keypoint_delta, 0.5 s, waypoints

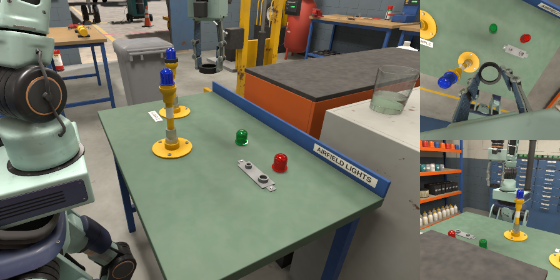R -3 198 819, 2 100 1, 89 -1 -46, 57. Base. Camera 1335, 0 49 87, 100 0 0

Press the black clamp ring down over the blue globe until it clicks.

R372480564506500496487502502 B500500500
